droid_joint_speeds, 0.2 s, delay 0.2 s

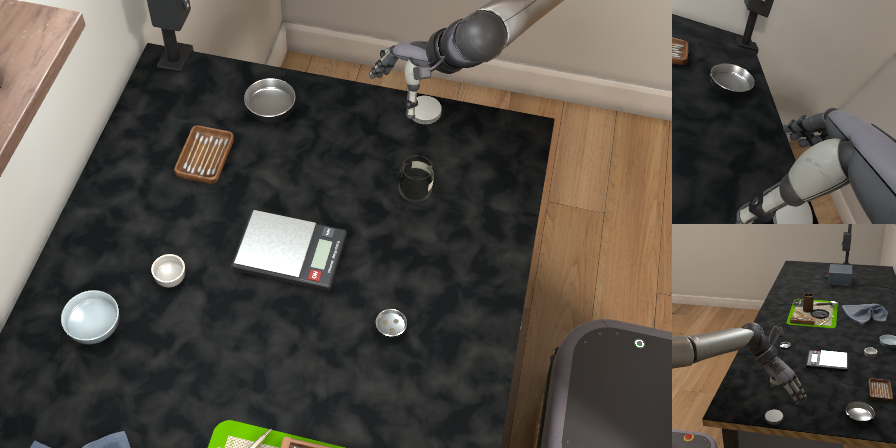R joints 99 47 75 101 53 71 -65, 597 -145 84, 24 26 -94, 72 -70 -1, 81, tips 13 -10 103, 18 89 104, 3 90 105, -11 90 102. Torso joints 653. Camera 429 871 1214, 14 -55 -82, -97 -25 0

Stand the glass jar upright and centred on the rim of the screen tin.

[0.06, -0.04, 0.01, 0.32, -0.01, 0.24, 0.26, 0.05, 0.000, 0.023, 0.005, 0.000, -0.025, 0.005, 0.000, -0.021, 0.000, 0.000, -0.020, 0.000, 0.000]
